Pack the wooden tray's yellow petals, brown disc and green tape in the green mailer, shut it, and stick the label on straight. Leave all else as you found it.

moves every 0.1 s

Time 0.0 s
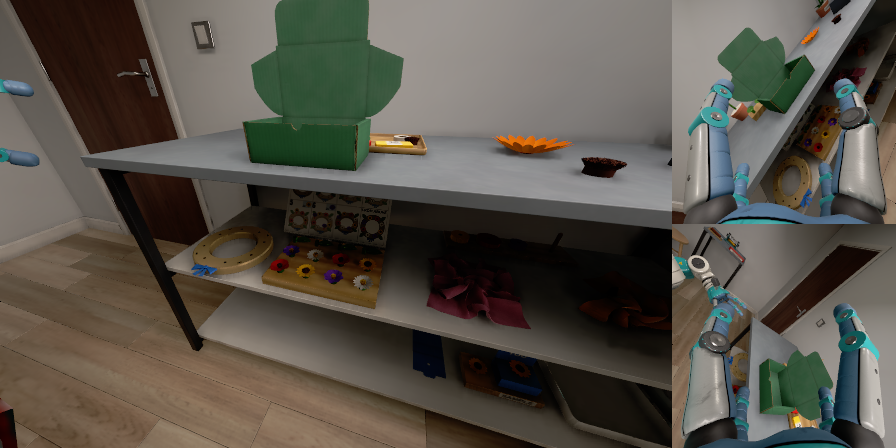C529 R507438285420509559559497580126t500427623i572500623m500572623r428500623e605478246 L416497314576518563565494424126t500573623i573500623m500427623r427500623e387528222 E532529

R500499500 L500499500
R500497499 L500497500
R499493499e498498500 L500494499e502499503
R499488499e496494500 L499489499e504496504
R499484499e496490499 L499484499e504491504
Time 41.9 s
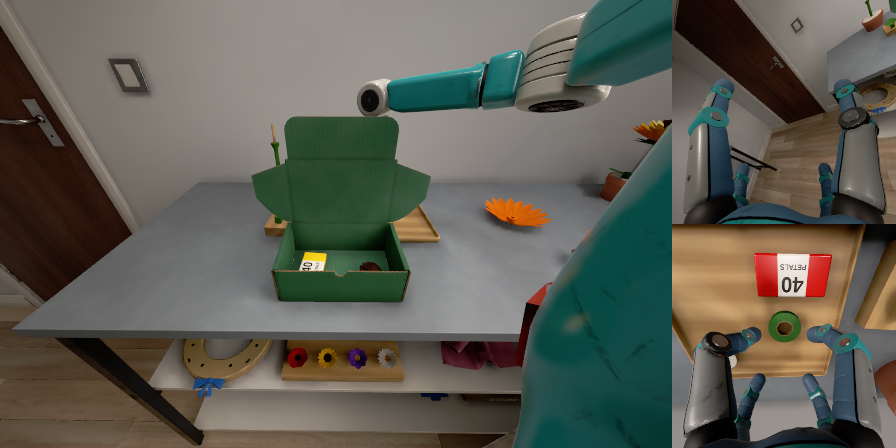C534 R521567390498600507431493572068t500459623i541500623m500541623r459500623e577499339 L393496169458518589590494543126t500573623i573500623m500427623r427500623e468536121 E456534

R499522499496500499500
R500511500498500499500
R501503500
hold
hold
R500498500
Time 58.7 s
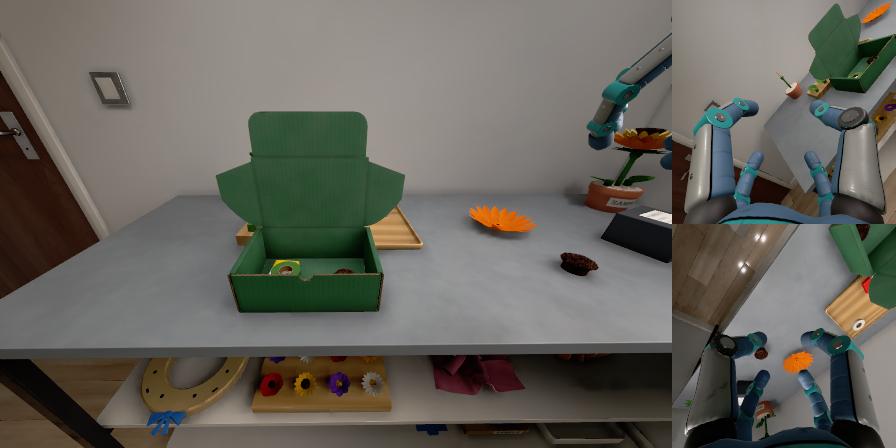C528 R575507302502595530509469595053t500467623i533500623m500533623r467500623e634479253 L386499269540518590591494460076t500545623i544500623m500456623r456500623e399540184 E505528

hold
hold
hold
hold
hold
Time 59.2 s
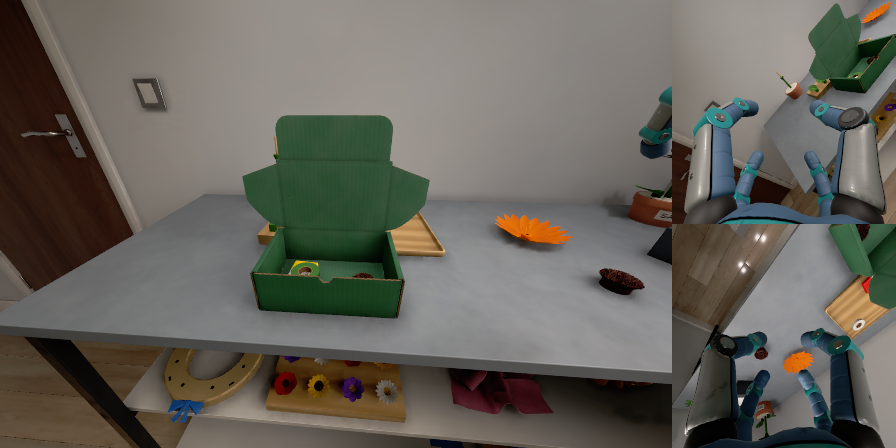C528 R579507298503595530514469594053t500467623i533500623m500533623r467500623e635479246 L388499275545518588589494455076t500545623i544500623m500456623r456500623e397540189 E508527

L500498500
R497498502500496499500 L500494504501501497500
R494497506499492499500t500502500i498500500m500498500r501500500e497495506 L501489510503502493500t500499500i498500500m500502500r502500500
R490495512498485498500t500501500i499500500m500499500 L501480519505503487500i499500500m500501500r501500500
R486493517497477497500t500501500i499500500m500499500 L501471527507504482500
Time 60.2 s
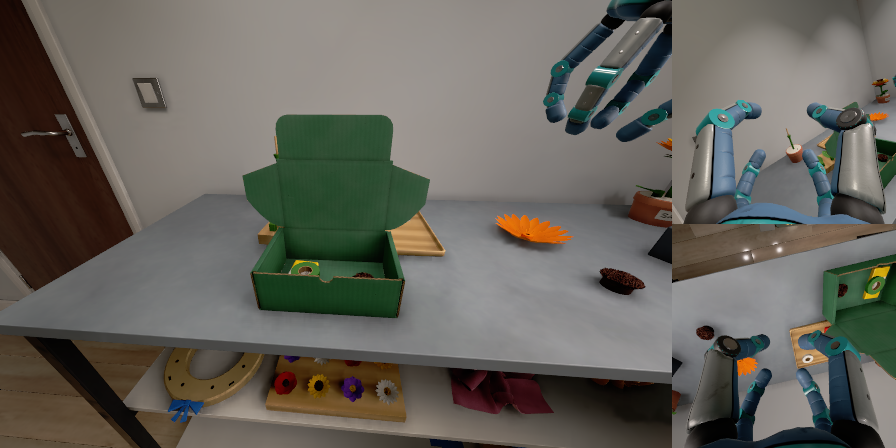C528 R565503313492597522448477582045t500471623i529500623m500529623r471500623e623477261 L391472298558472577563455436067t500541623i540500623m500460623r460500623e385542218 E508527

R479497525500468498500t500501500i499500500m500499500r500500501 L503458530503513472500t500499500i499500500m500501500r501500500
R478500525501468499500t500500501i500500501m500501500 L502459529501514471500i501500500m500499500r499500500
R477502524501468500500t500499500i500500501m500500501 L501461529500514471500i502500500m500498500r498500500
R478504524502468501500t500501500i501500500m500501500r501500500 L499464530499514471500
R478505524503468501500i498500500m500499500 L498466531497514471500t500499500i499500500m500501500r501500500
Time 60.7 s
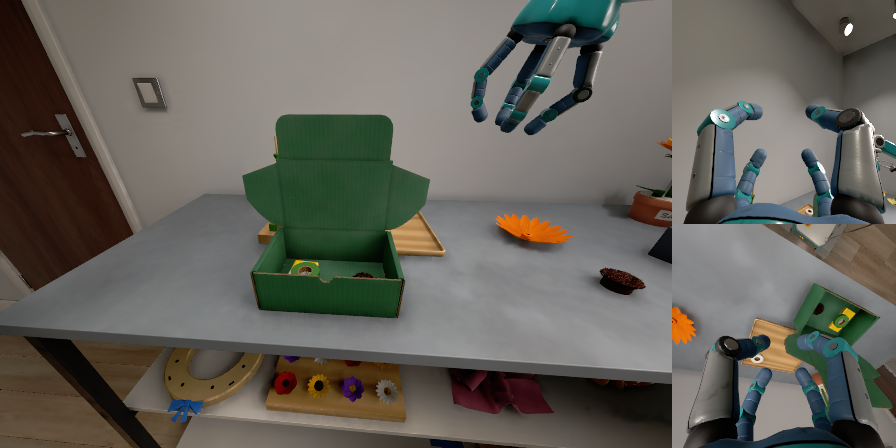C528 R553504327481597514410477537043t500471623i528500624m500528623r471500623e611477272 L392450315552440562513434426065t500539623i539500623m500461623r461500623e384538243 E508527

R477506525503468501500i499500500 L497468533496514472500t500496499i493500499m500507499r507500499
R477508524504469502500i499500500 L497472534494513472500t500498500i498500500m500502500r502500500
R477510524505469503500t500504499i494500498m500494498r507500498 L497477537492513472500t500495499i493500499m500507499r507500499
R478511523505469503500t500500501i499500500m500499500r501500500 L497481539491513472500t500501501i501500501m500499501r499500501
R480512520505471503500t500500501 L498485543488512472500t500500501
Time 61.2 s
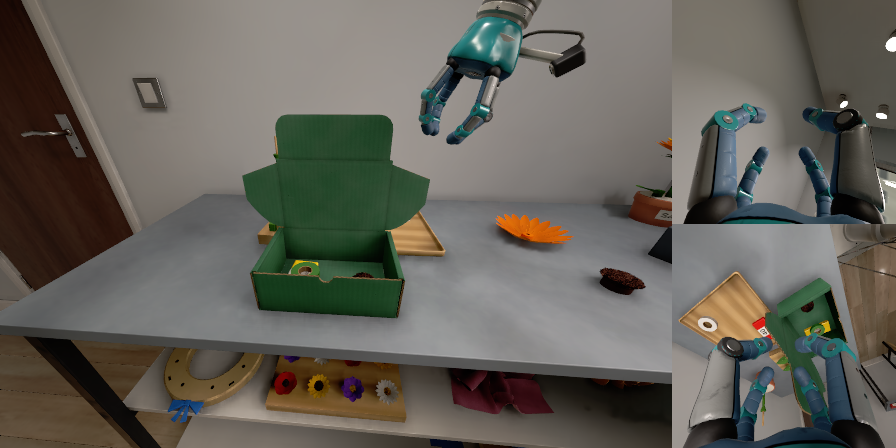C528 R540509341471595506406473479037t500474623i525500623m500525622r475500622e595478280 L390436335530426560458433439056t500535622i534500622m500466622r466500622e382531258 E508527

R482514516506474503500r498500501 L499490545486511473500i501500501m500499501r499500501
R487511509505482502500 L502495545485511474500t500499500
R493506504503489501500t500500499i501500500 L505502547483510475500
R498502501 L507510548480508476500t500495499i494500499m500506499r506500499
R500500500 L510516548478507478500t500499500i499500500m500501500r501500500
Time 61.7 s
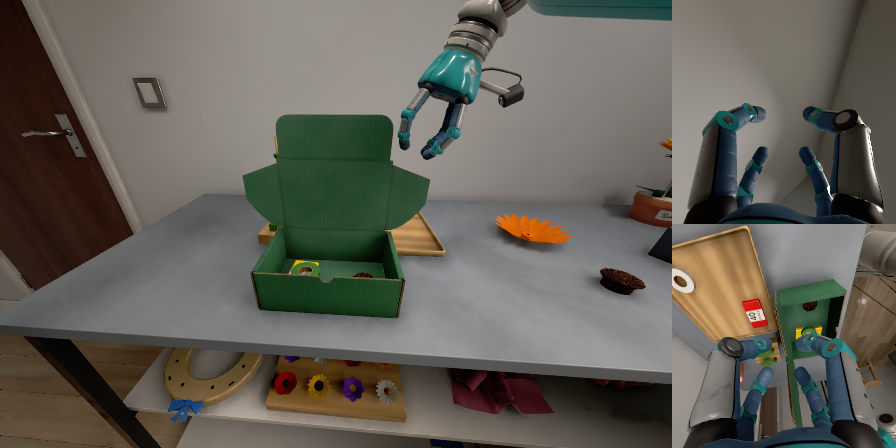C528 R534515346466594503418472451039t500473623i526500623m500526623r473500623e586480283 L391436362509438578419450469056t500535623i534500623m500466623r466500623e365504262 E508527

L513521545477507480500t500496499i494500498m500506498r506500498
R500499499 L516525541476506482500t500501500i499500500m500501500r501500500
L520528536475506485500t500499500i501500500m500499500r499500500
L524531531474506487500t500501501i501500501m500499501r499500501
L527534526474505489500t500496499i495500499m500505499r505500499
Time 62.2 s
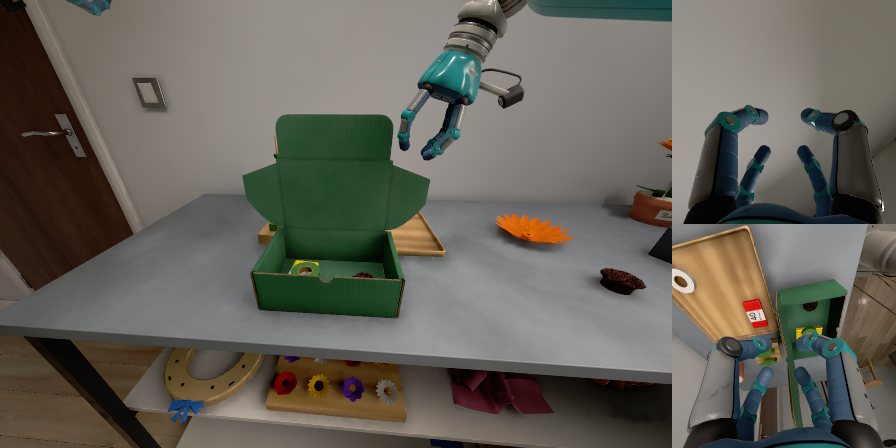C528 R534515346466594503418472451040t500473623i527500623m500526623r473500623e586480283 L401452385504477597404472497052t500533623i532500623m500468623r468500623e365484272 E508527

L529536521474505491500t500498500i499500500m500501500r501500500
L531537516473506492500t500495499i494500499m500506499r506500499
L533537510473507494500t500499501i501500501m500499501r499500501
L535537504473507495500t500498499i496500499m500504499r504500499
L536537499472507496500t500501500i501500500m500499500r499500500e516492517
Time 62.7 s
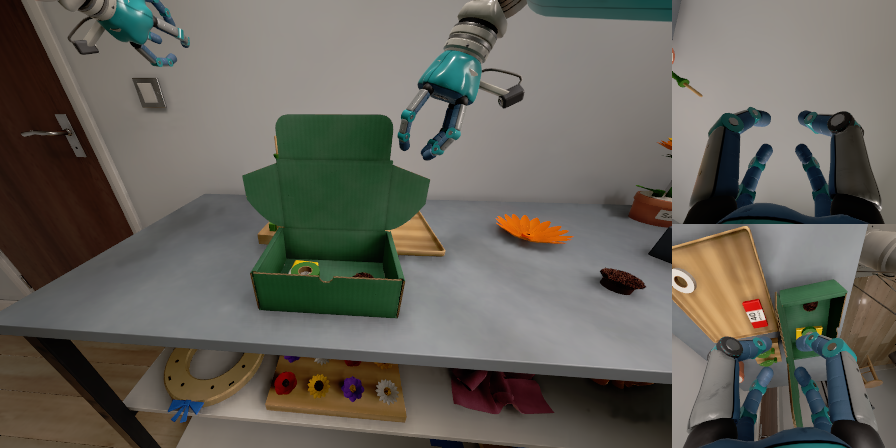C528 R534515346466594503418472451040t500473623i527500623m500526623r473500623e586480283 L418474393513524596402488517044t500529623i528500623m500472623r472500623e372473282 E508527

L537536492472509498500t500500501i501500500m500499500r499500500
L537534486472510500500t500502501
L535530481473510501500t500497499i495500499m500505499r505500499
L535528476473511501500t500499500i501500501m500499501r499500501
L535524470473513502500t500495499i495500499m500505499r505500499
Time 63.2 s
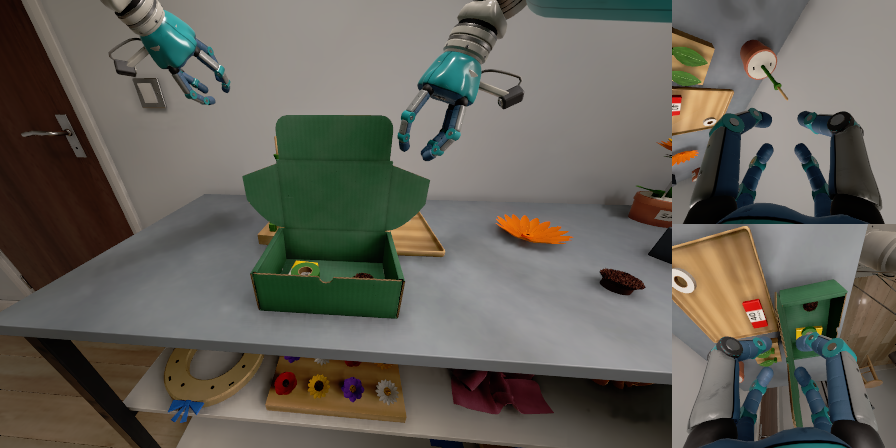C528 R534515346466594503418472451040t500473623i527500623m500526623r473500623e586480283 L438494384529569567407503537041t500528622i526500622m500474622r474500622e382471290 E508527

L533520466474514503500t500499501i501500501m500499501r499500501
L530515462474515503500t500497499i495500499m500505499r505500499
L528512459474516504500t500501501i501500501m500499501r499500501
L527509457475517504500t500500501
L525508458477517504500t500501501
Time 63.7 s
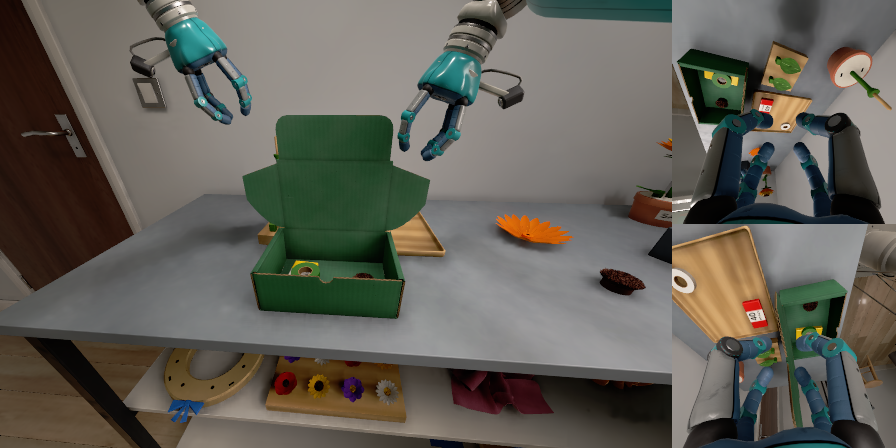C528 R534515346466594503418472451040t500473623i527500623m500526623r473500623e586480283 L455503362536592516421520557039t500527623i525500623m500475623r475500623e393470297 E508527

L520517470484512503500
L516526484492506501500
L511525492497503500500
L507516497499501500500
L503507499
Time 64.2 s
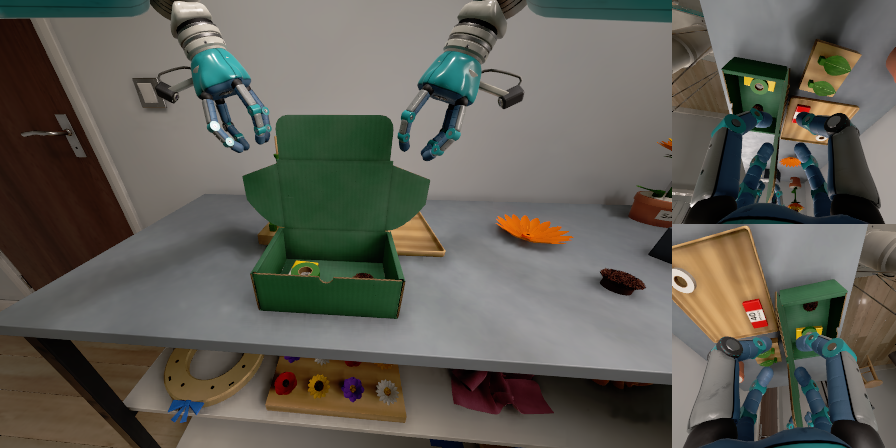C528 R534515346466594503418472451040t500473623i527500623m500526623r473500623e586480282 L463514352534594497428528563040t500527624i526500623m500474623r474500623e398475300 E508527

hold
hold
L500498499
R500499499 L500499499
R501504499 L499504499
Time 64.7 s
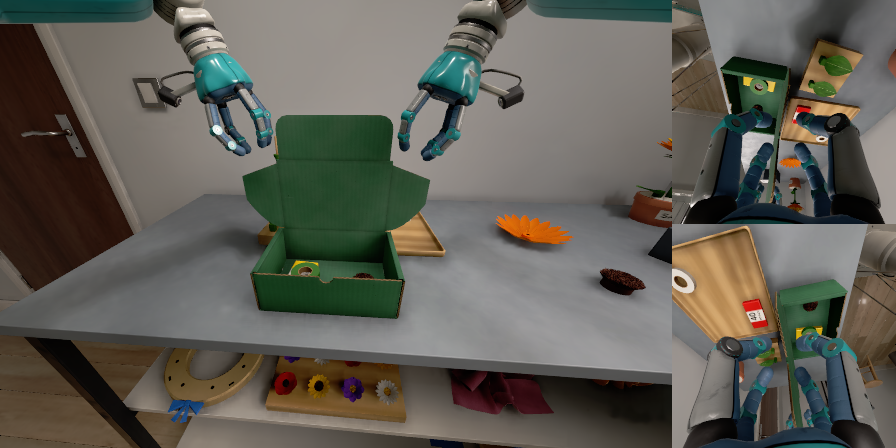C528 R534515346466594503418472451040t500473623i527500623m500526623r473500623e586480283 L464515352534594497428528563040t500527624i526500623m500474623r474500623e398476300 E508527

R502511500t500502500i498500500m500498500r502500500 L499511498t500498500i499500500m500501500r501500500
R502520500t500503499i494500498m500495499r506500498 L499521498t500494498i493500498m500507498r507500498e497508498
R502527499t500502500i496500500m500497500r504500500 L499527499500499500500t500496500i496500500m500504500r504500500e498512498
R500526497500504501500t500501500i497500499m500497499r504500499 L500526497500496500500t500497499i496500499m500504499r504500499e496512497
R499520496500509501500t500505499i493500498m500493498r507500498 L501520495500491499500t500495498i493500497m500507497r507500497
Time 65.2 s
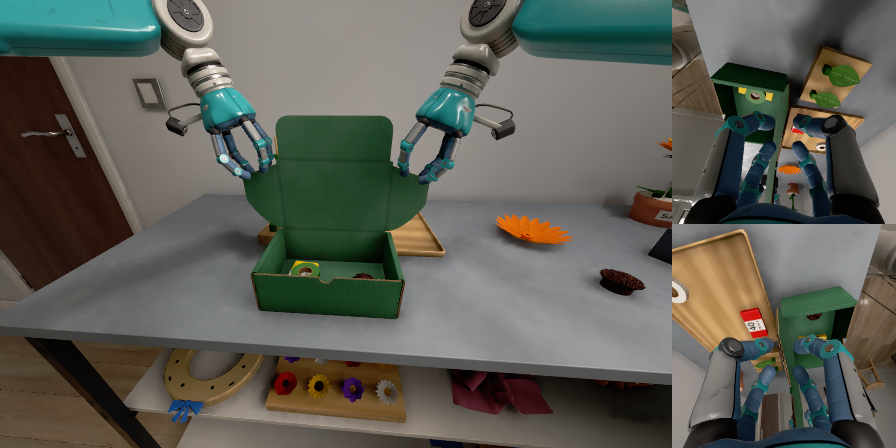C528 R535527346466594504417471453034t500476623i523500623m500523623r477500623e588487281 L463527352534594497426528561031t500522623i522500623m500478623r478500623e397481299 E508527

R499510494500513500500t500502500i501500500m500500501r499500500 L500510494501487499500t500499500i499500500m500501500r501500500
R498502492500516500500t500502499i496500499m500497499r504500499 L500501492501484500500t500497499i496500499m500504499r504500499
R498499491500518500500t500505498i492500497m500493497r508500497e514503494 L501499491500482500500t500502501i503500502m500497502r497500502
R498498492500518501500t500504498i492500497m500493497r508500497 L501499492500482499500t500498499i497500499m500503499r503500499
R497499493501517501500t500505498i492500497m500492497r508500497 L502499492500483499500t500495499i494500498m500506498r506500498
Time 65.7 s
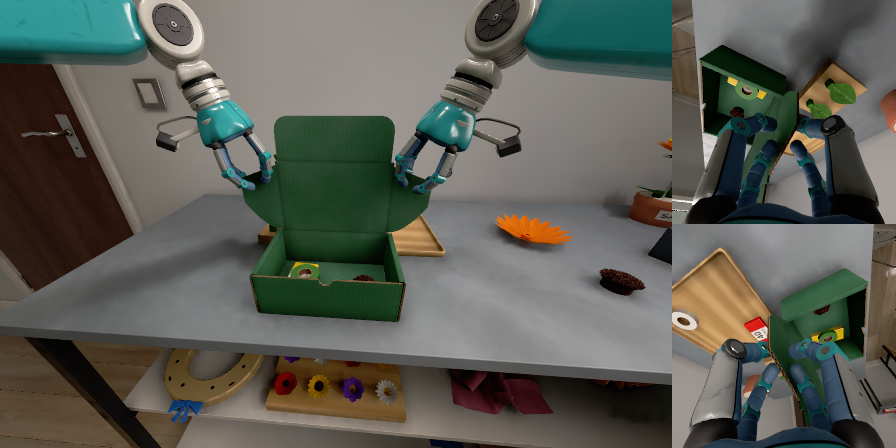C528 R534530343468594514406471480024t500480621i515500620m500517621r486500620e594491278 L464530349534594509411529536026t500521622i519500622m500481622r481500622e391482296 E508527

R496499493501517500500t500503500i498500500m500495499r502500500 L502499492500483499500t500497500i496500499m500504499r504500499
R496498493500518500500t500504499i498500500m500495498r502500500 L502498492500482499500t500498500
R496499492500518501500t500506498i497500499m500494497r503500499 L503498492500482499500t500496499i498500500m500504499r502500500
R495499493500518501500t500508497i495500498m500492497r505500498 L504499493500482499500t500494498i496500499m500506498r504500499
R495499493501518501500 L505499493501482499500t500493497i495500498m500507497r505500498
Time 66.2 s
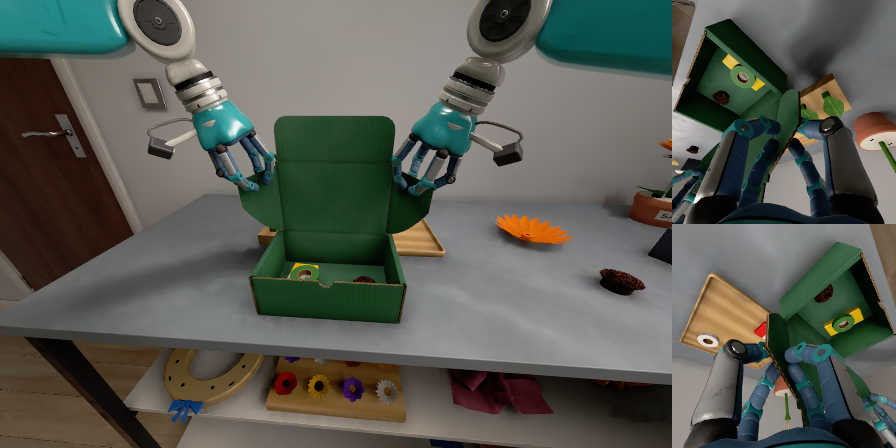C528 R532530340474593524405471511020t500481621i510500618m500514620r490500619e597493277 L465530345530593520405530505022t500519623i514500621m500484621r486500621e388482294 E508527

R494499494501518501500 L505499493501482499500t500492497i494500498m500508497r506500498
R493499494501518500500t500506498i498500499m500493497r503500499 L505499493501482499500i494500497m500509496r506500497
R492499494501518500500i498500500 L506499493501482500500t500492497m500509496
R493499494501517500500r503500499 L506499494501482500500t500492497i497500499e506498504
R493499495501517500500t500506498i498500500m500493497r504500499 L506499494501483499500m500508497r503500499
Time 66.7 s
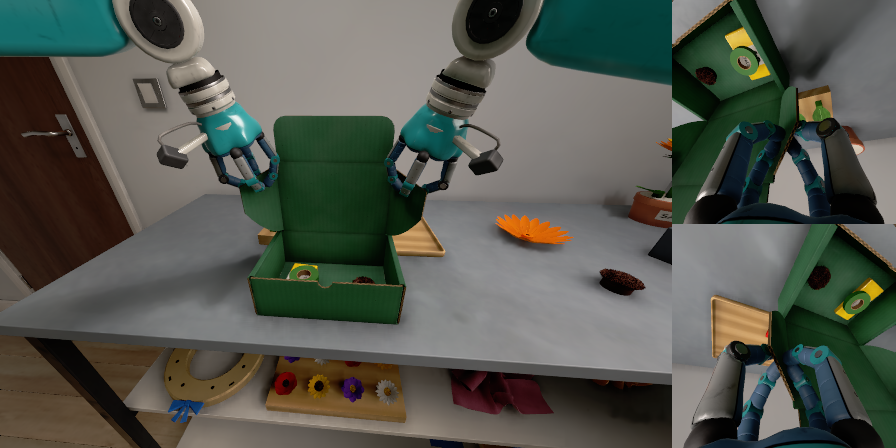C528 R529530337483593534414469541014t500484621i507500618m500512620r491500618e595494277 L467531342522593531408530474014t500515621i507500618m500488620r491500618e390482295 E508527

R492500495502518500500 L507499494502483499500i498500500r504500499
R491500495503518500500i498500499 L507500493502482499500i497500499
R491501495503517500500i497500499m500494498r505500498 L508500493503482499500m500507497
R491501494504517500500 L508501494504483499500t500495498r505500498
R491502493506517500500 L508502493506483499500
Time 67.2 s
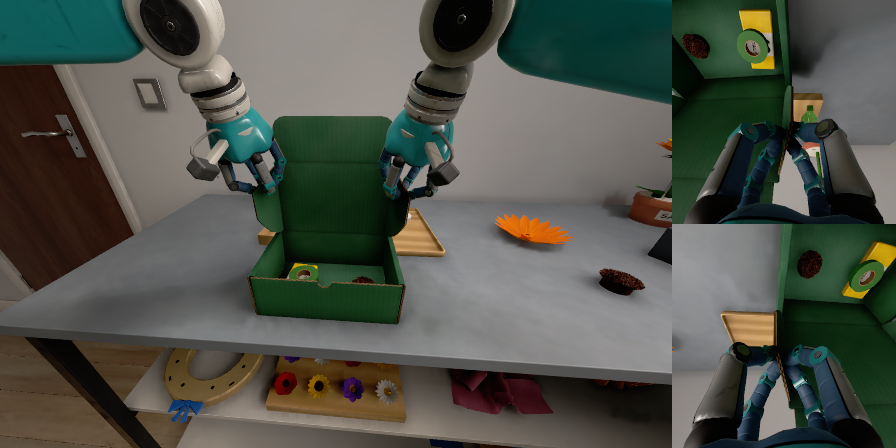C528 R526530335496590543432466565010t500487621i507500618m500510620r491500619e590496278 L471531340511590541422534448009t500513621i507500618m500490620r491500619e395484298 E508527

R491505491508514500500 L506504490508485499500m500505497
R493508489511511500500r506500497 L505507488511489499500r506500497
R495511486514507499500e501511496 L503510486514494498500
R496514485516502498500t500502499 L500513484516498498500i497500498r505500497
R498516485517498498500 L498515485517501499500m500504498r507500496e495516494
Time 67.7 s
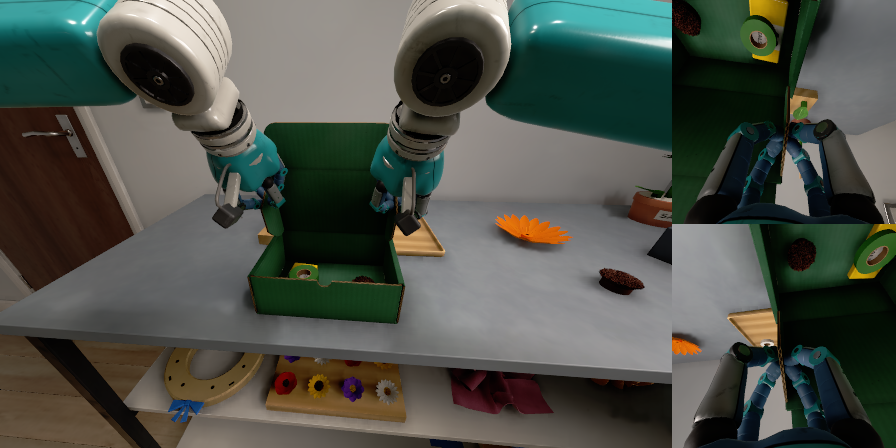C528 R523534330506578563444451567008t500487620i506500618m500509619r491500619e589502277 L472535333505578563433549444008t500512621i507500618m500491619r491500619e397491298 E508527

R500517485516496497500 L498516486517504500500
R501518487516494496500r508500496 L498517487517505501500r506500497
R501517489515494495500 L498516488516505502500i496500498
R501515491512495495500 L498513491512505503500t500498499r507500497
R501511494508497497500 L499509494508504502500
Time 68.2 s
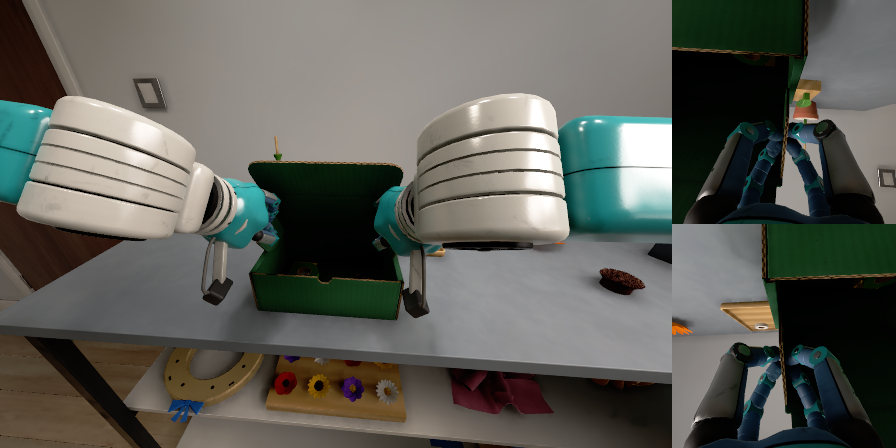C528 R523541323504556583435438545008t500488620i507500619m500509619r491500619e592509272 L471542327510556582428561466007t500511621i507500619m500491619r491500619e395500294 E508527

R501506496504498498500t500501500i496500498r507500497 L499505497505502501500
R501503499r508501496 Li495500497
Ri495501497r508501496 Lr507500496
Ri495501497r507501496
Ri495501497r508501496
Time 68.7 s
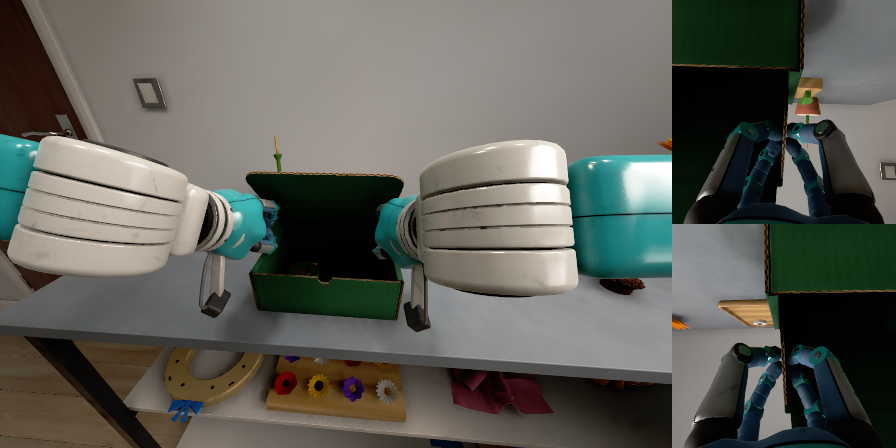C528 R523543322504552585434437542008t500488620i507500619m500509620r491500620e593510271 L471543327511553584427562471007t500511621i508500619m500491620r491500619e395501293 E508527

Ri495501497r507501496
Ri498500499m500498499r504500498
Ri499500500m500499500r501500500
Rt500498500i502500500m500502500r498500500 Li494500496
Rt500497500i503500500m500503500r497500500
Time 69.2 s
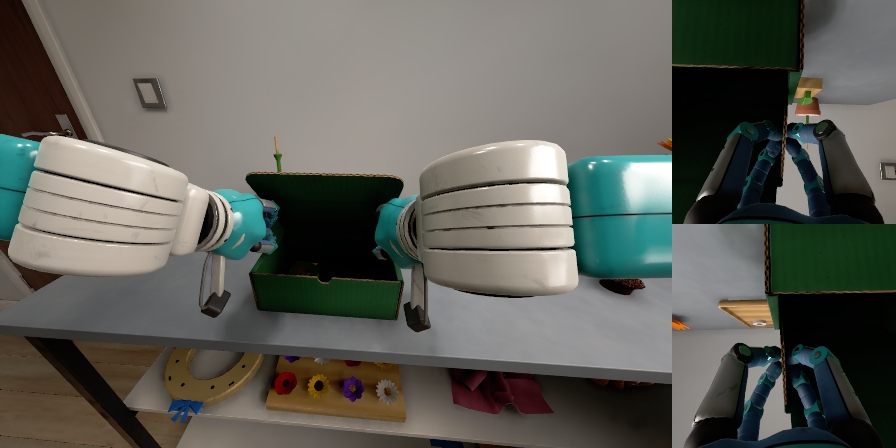C528 R523543322504553585434437542009t500488620i508500619m500510620r490500620e593510271 L471543327511553584427562470007t500511621i508500619m500491620r491500619e395501293 E508527

Rt500495500i504500500m500504500r496500500 Lt500499500
Rt500492501i511500501m500509501r491500501
R501499500t500492502i515500503m500511502r489500502 Lm500503499
Rt500493502m500510503r490500503
Ri508500502m500507502
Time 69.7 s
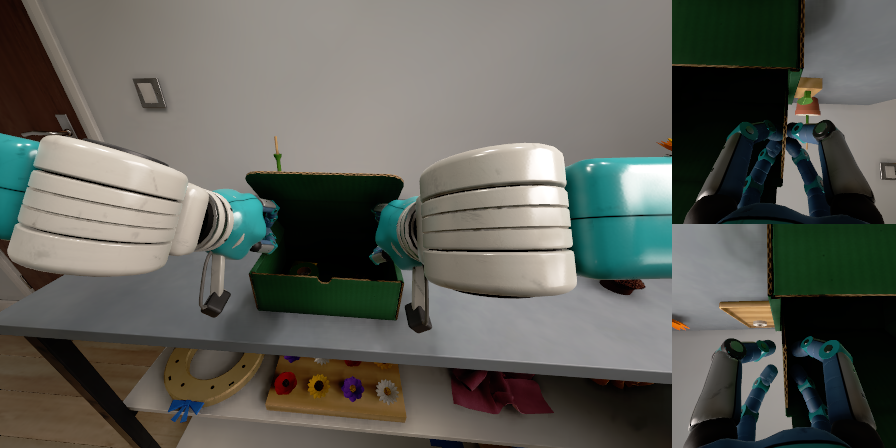C528 R523543322504553585434438542029t500478622i521500621m500520622r479500621e593510271 L471543327511553584427562470007t500511621i508500619m500491620r491500619e395501293 E508527

Rt500497501i503500502r496500502
R500497497m500503501
R500493492i501500501
R499487483 Li494499496
R498481472e499497502 Li494499496
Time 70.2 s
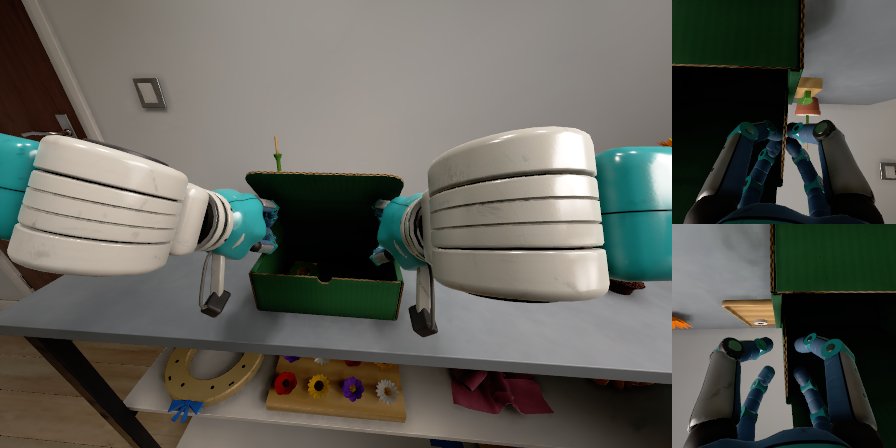C528 R523540319504553585434438542036t500475623i525500623m500525623r475500623e593510271 L471543327511553584427562470007t500511621i508500619m500491620r491500619e395501293 E508527

R500479465499497496500e500493504 Li494499496
R504481464497492490500 Li494499496
R510481470494487485500t500499500i501500500m500501500r499500500 Li494499496r508499495
R516480480492482481500 Li494499496r508499495
R515476486492479479500 Li493499496r508499495
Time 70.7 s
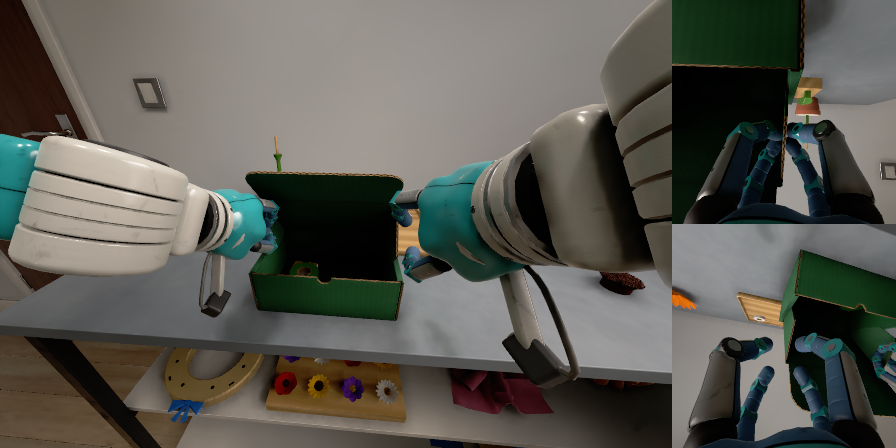C528 R527530302500559580415457531038t500474623i526500623m500526623r475500623e598501274 L471543327511553584427562470007t500511621i508500618m500491620r491500619e395501293 E508527

R509472488492477479500r499500500 Li493499497r508499496
R498469489492476480500t500499500i501500500m500501500r499500500 Li493499496r507499496
R488468489492475481500 Li493499496r508499495
R479467490492474482500i501500500m500501500r499500500 Li494499496r508499495
R474468491492474484500 Li494499496r508499496
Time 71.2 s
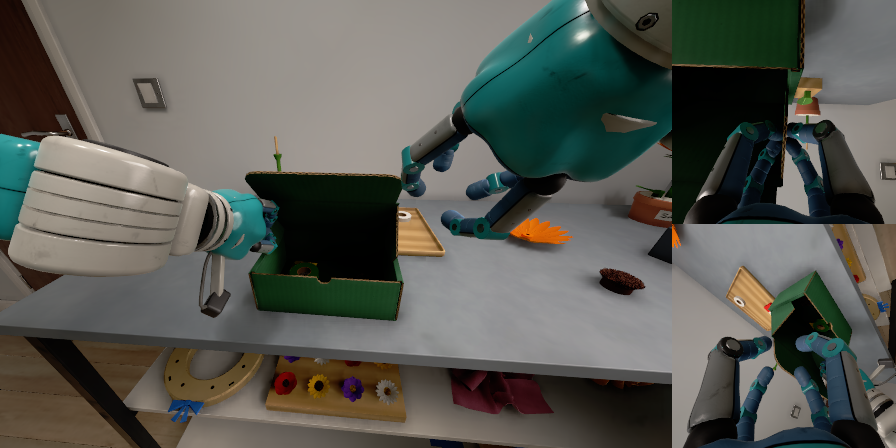C528 R524514296489573568401494490040t500473623i526500623m500527623r474500623e599478278 L471543327511553584427562470007t500511621i508500619m500491620r491500619e395501293 E508527

R469468493493473486500t500499500i501500500m500501500r499500500 Li493499496r508499496
R465467496493471487500r499500500 Li493499496r508499496
R462474506492471490500t500499500i501500500m500501500r498500500 Li493499496r508499496
R461485519492471493500t500499500i501500500m500501500 Lt500500499i493499496r508499495
R468501528493474496500r499500500 Li493499496r508499495
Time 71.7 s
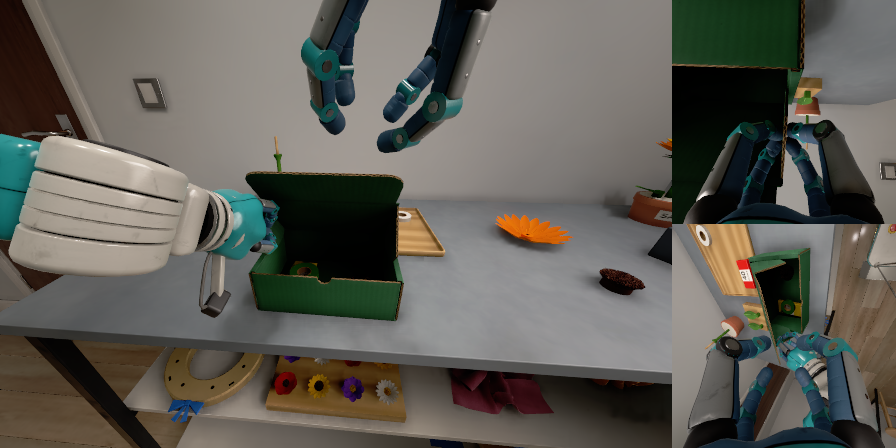C528 R504500298475585546420509440042t500472623i528500623m500528623r472500623e588463282 L471543327511553584427562470007t500511621i508500619m500491620r491500619e395501293 E508527

R478517530493478498500 Li493499496r508499495
R488524525495484500500 Li493499496r508499496
R495519516497490501500 Lt500500501i493498496r508498496
R498510507498494501500 L500499499i493498496r507498496
R499503502 Li493498496r508498496
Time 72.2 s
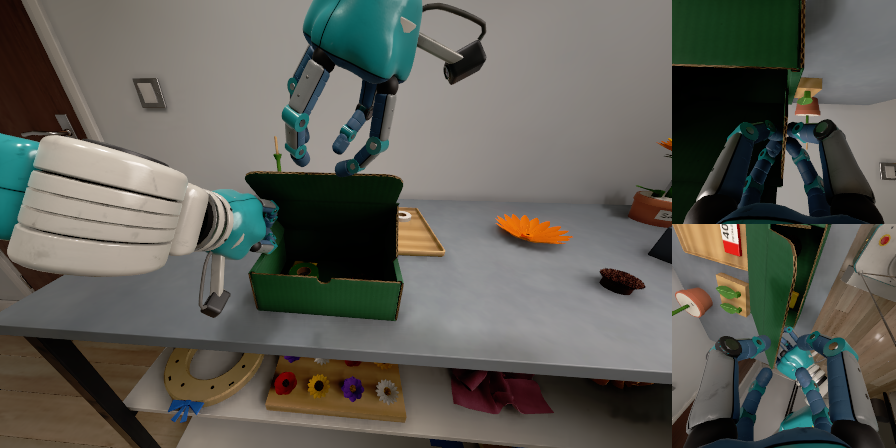C528 R497510309465589530439503421043t500472623i528500623m500528623r472500623e586471283 L471543327511553584427562470008t500512621i508500619m500491620r491500619e395501293 E508527

Lt500499500i493498496r508498495
Li493498496r508498495
Li493498496r509498495
Li493498495r508498495
Lt500499499i491498494m501504498r510498494
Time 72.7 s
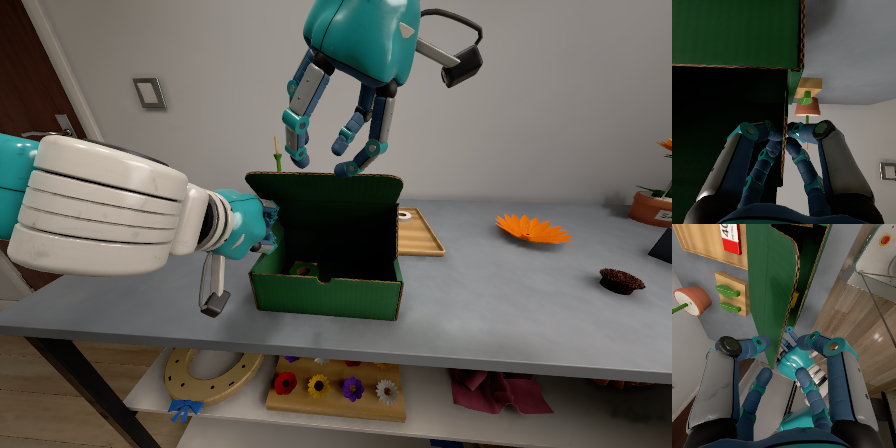C528 R497510309465589530440503420043t500472623i528500623m500528623r472500623e587472283 L471543326511553584427562470007t500511621i508500619m500491620r491500619e395501293 E508527

R500500499503501500500 Lt500498498i490498493m501506497r511498493
R500502499506503500500t500501500i498500500m500498500r502500500 Li490498493r511498493
R499506500510505501500i499500500m500499500r501500500 Lt500498499i490498493r511498493
R499508501514506501500t500503500i497500500m500497500r503500500 Li490498493r511498493
R499510502515506501500t500504499i494500498m500494498r506500498 Li490498494r511498494
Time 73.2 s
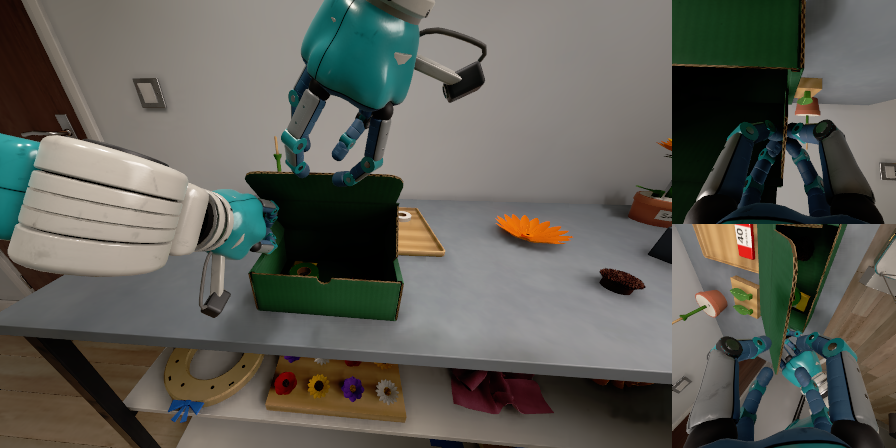C528 R497512310467583545434514426040t500473623i527500623m500527623r473500623e586473283 L471543327511553584427562470007t500511621i507500619m500491620r491500619e395501293 E508527

R499511504514506502500t500503500i496500500m500496500r504500500 Li490498493r511498493
R500512507512505502500t500502500i497500499m500496499r504500499 Li490498493r511498493
R501512509511504502500t500505498i493500497m500492497r508500497 Li490498493r511498493
R501510508509503501500t500500501i500500501m500499500r501500500 Li490498493r511498493
R501507506506502501500t500503499i496500499m500496499r504500499 Lt500499500i492499495m500504498r508499495
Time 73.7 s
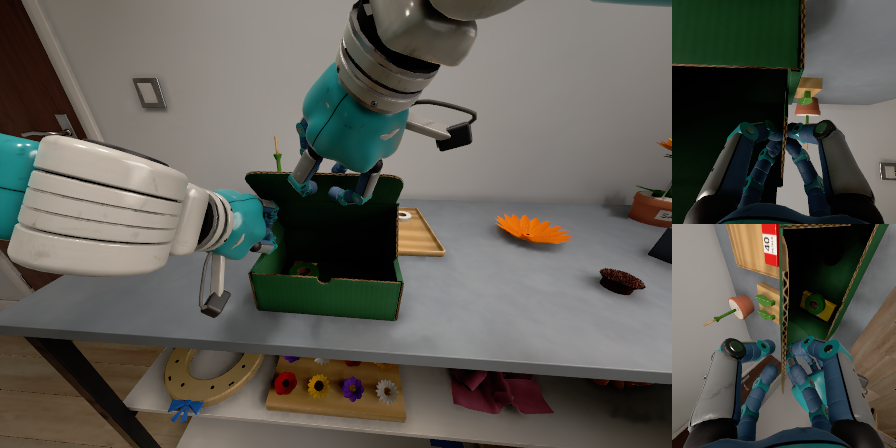C528 R497519314469570565428527436027t500478622i520500621m500519621r481500621e585479283 L471543326511553584427562470007t500511621i507500619m500491620r491500619e395501293 E508527

R500503503t500500501i501500502m500501502r499500502 Li497499499m500501500r503499499
R500500500501500500500t500504501i497500501m500498502r502500502 Lt500501500i501500500m500499500r499500500
Rt500503501m500498501r502500501 Lt500502500i502500500m500498500r498500500
Rt500504500i496500500m500496500r504500500 Lt500504500i504500500m500497500r496500500
Rt500506500i495500500m500495500r505500500 Lt500505500i504500500m500496500r496500500
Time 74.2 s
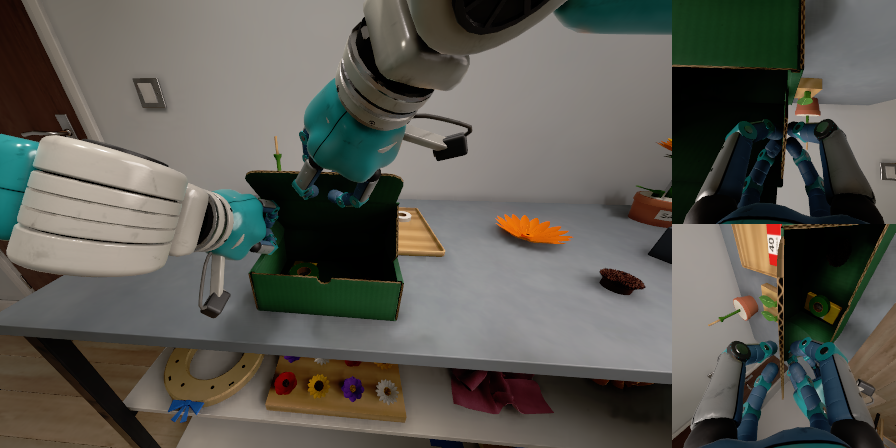C528 R497520315469568567427529438022t500482623i518500623m500517623r482500623e585480283 L471544326511553584427562470011t500513621i510500619m500489620r489500619e395501293 E508527

Ri495500500m500495500r503500500 Lt500510501i512500503m500489502r488500503
Rt500505500i495500500m500495500r499500500 Li512500503m500489502
Rt500500499i495500500m500495500 Lt500507501i511500503m500490502r490500503
Ri495500500m500495500r498500500 Lt500504501
Rt500498500i495500500m500495500 Li504500501m500497501r497500501
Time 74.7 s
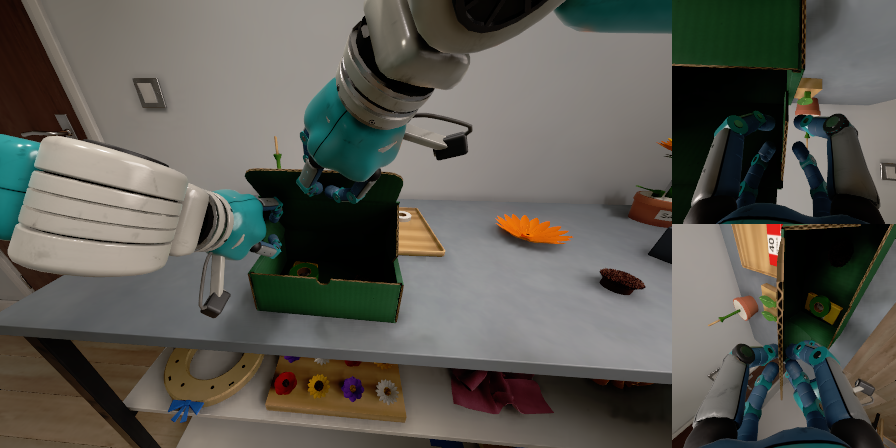C528 R497520315469568567427529438012t500485623i511500623m500511624r483500623e585480283 L471544326511553584427562470034t500524622i523500622m500477622r477500622e395501293 E508527

Ri494500500m500494500 Li502500501m500498501
Ri494500500m500494500
Rt500501500i495500499m500496499r501500500
Rt500505498i493500495m500492495r508500497
Rt500509496i487500491m500487491r514500494
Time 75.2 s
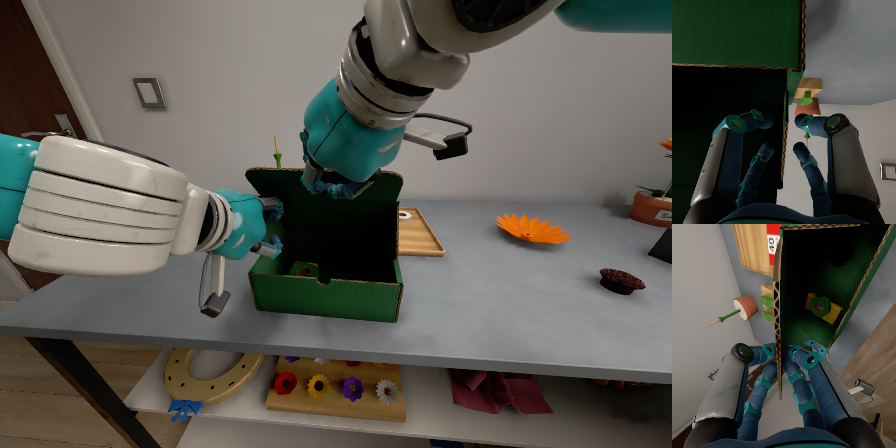C528 R497520315469568567427529438008t500485623i507500624m500507624r484500623e585480283 L471544327511553584427562470036t500525623i525500623m500475623r476500623e395501293 E508527

Rt500510495i486500490m500486490r514500493
Rt500506497i489500493m500489493r508500496
L500498498
Rr506500497 L499495494
L498491489
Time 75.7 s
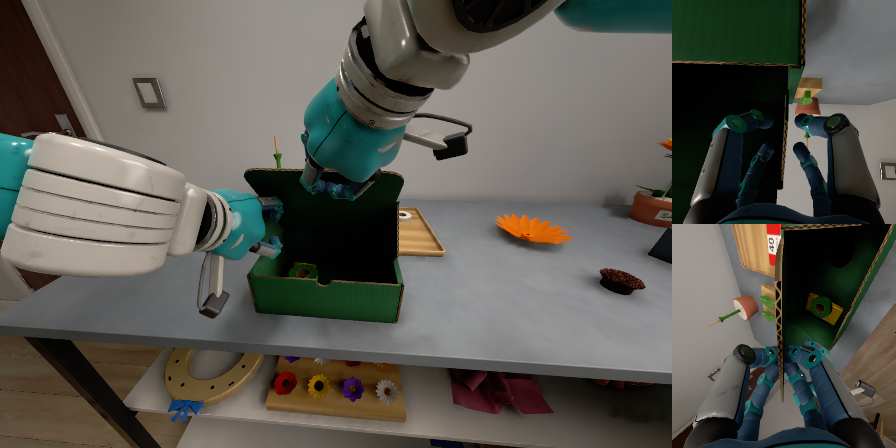C528 R497520315469568567427529438004t500488622i506500623m500506623r488500621e585480283 L471543326511553584427562470036t500525623i525500623m500475623r476500623e395501293 E508527

Ri488500493m500488493 L494485482e496495500
Rr507500496 L487481478e490491498
Rt500505497 L473484490499501502500e472481491
L461489507498504504500e456467482
Rm500487492 L465493526494509508500
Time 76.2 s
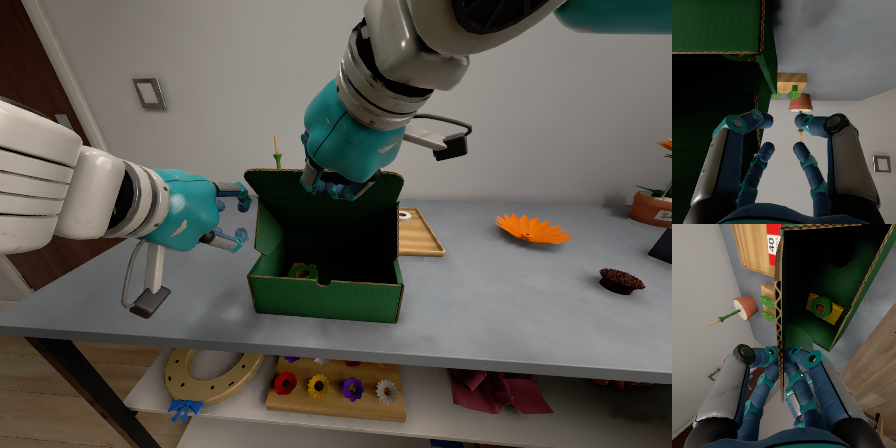C528 R497520315469568567427529438004t500488622i506500623m500506623r488500621e585480283 L459536321511555583425559471036t500525623i525500623m500475623r476500623e383492289 E508527

Rt500506497i487500492 L476494540491514513500
Rr508499496 L487494548490517514500
Rr508499496 L493494551490519514500
Rr508499496 L499496550491520513500
Rr508499496e500499500 L507498549491521512500e520477516
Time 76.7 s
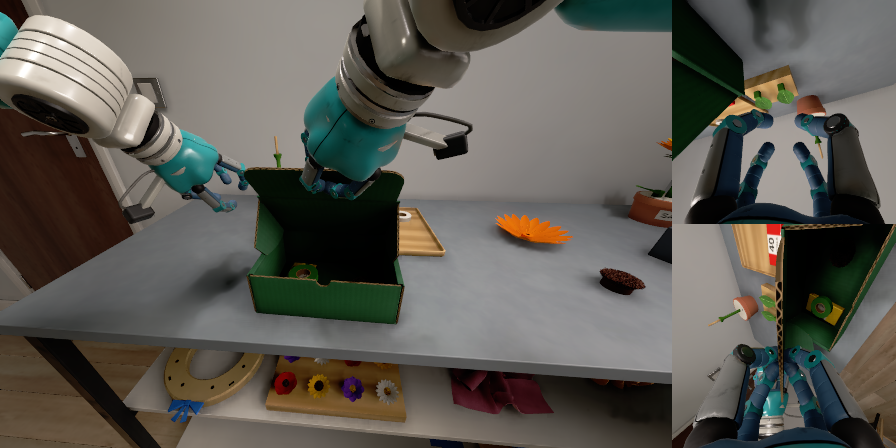C528 R497520315469568567427529438004t500489621i506500623m500506623r488500621e585480283 L452534347520572567407534490036t500525623i525500623m500475623r476500623e377471287 E508527

Rm500486492r508499496 L520503542492522511500e532483524
Ri486500492r508499496 L532506534493523510500
Rr508499496 L542508521493524509500
Rr508499496 L548507512494524508500
Ri486500491m500486491r509499495 L549507507495525507500
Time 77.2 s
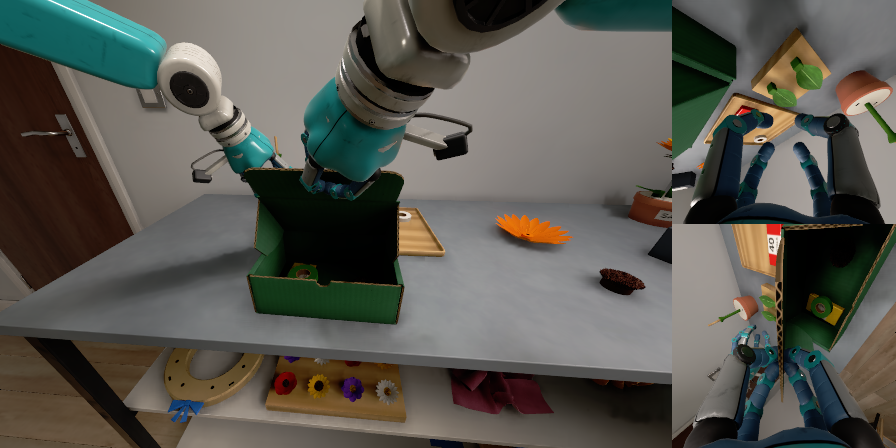C528 R497520315469568567427529438004t500489621i506500623m500506623r488500621e585480283 L471538363530584545406519528036t500525623i525500623m500475623r476500623e399467300 E508527

Rt500507496r509499495 L549508505496526507500
Rm500485490r509499495 L549509503496526505500
Rr509499495 L549511500496527504500
Ri485500490r510499495 L543515494498526502500
Rt500507496m500484490r510499495 L535517489499524501500
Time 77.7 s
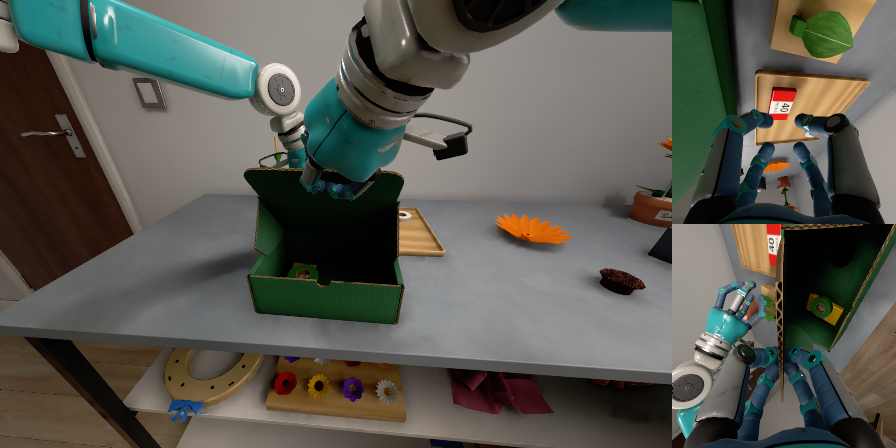C528 R497520315469568567427529438003t500489621i506500622m500506623r489500621e585480283 L498545363539590521429515569036t500525623i525500623m500475623r476500623e423477306 E508527

R500500498504500500500r510499495 L521516486499518500500
R500502497509501500500r510499495 L509513486500511500500
R499505496516501499500r510499495 L501510488500505500500
R499508495522501499500r510499495 L499507490500502500500
R499510494525501499500r510499495 L499504494
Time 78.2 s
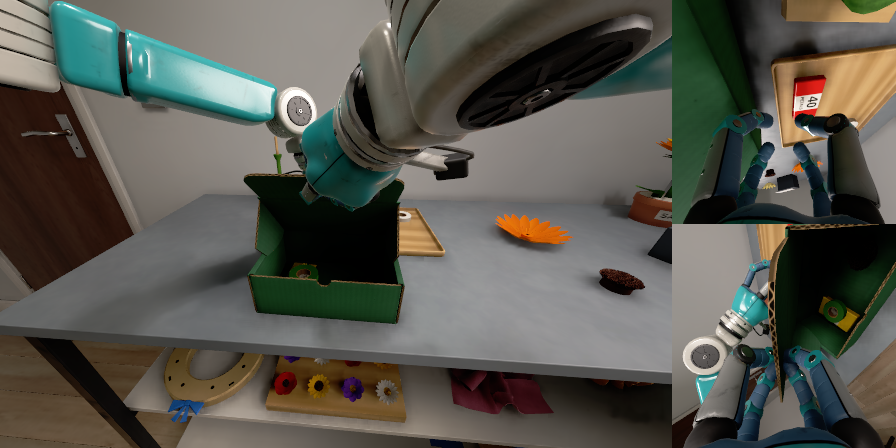C528 R497522314471551581427543447003t500489621i506500622m500506623r488500621e583485283 L504552356542590511444516581036t500525623i525500623m500475623r476500623e427484306 E508527

R499511494526501498500r510499494
R499512495527500498500r511499494
R499513497527500498500r511499494e483518498
R500514499527500497500r512498494 Li501500500
R500514501528500497500m500485490r512498493 Li502500500
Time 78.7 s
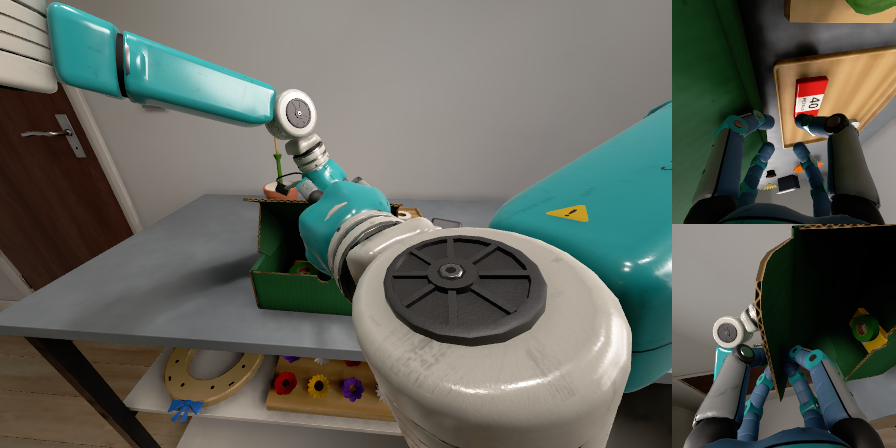C528 R497528313473509596429565474004t500488621i506500622m500505622r487500622e575495282 L504552356542590512444516581036t500525623i522500622m500475623r476500623e427484306 E508527

R500514502527500497500r512498493 Li504500501
R500513503524500497500r512498493
R500509504519501498500r511498494e492520492 Li506500501
R500506503513501499500r511498494e498518492 Li506500501
Rr511498494 Li507500502
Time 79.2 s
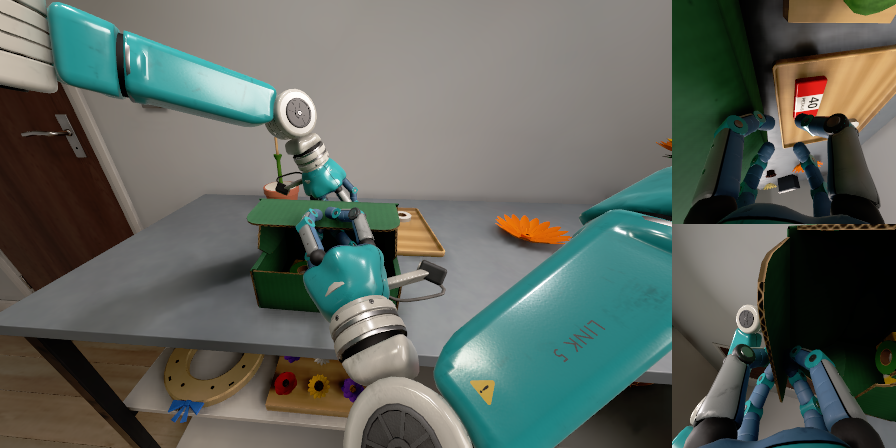C528 R497533313473473592431573501004t500488621i506500622m500506622r488500621e569506278 L504552356542590512444516581036t500525623i522500622m500475623r476500623e427484306 E508527

R501501501502500499500r511498494
Rr511498494 Li507500502
Rr511498494 Li507500502
R501500502t500506497i486500492m500486491r510498495 Li508500502
R501504505501501496500t500505498i488500493m500488493r508498496
